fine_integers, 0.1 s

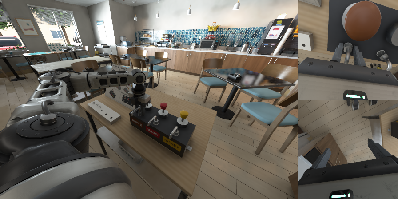R 312 -257 445, 0 0 -100, 0 100 0, 110. L 355 425 117, 0 0 -100, 19 -98 0, 31. Base. Head 48 32. Camera 100 66 481, 57 63 -54, 74 -67 0
31153,-25677,44458,0,-31415,-10,11000,35528,42537,11734,-31243,-2962,-50,3064,0,0,0,8355,5660

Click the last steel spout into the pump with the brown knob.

31142,-25672,44449,1,-31415,-12,11000,35458,42605,11734,-31255,-2961,13,3564,-9,1,-1,8333,5662
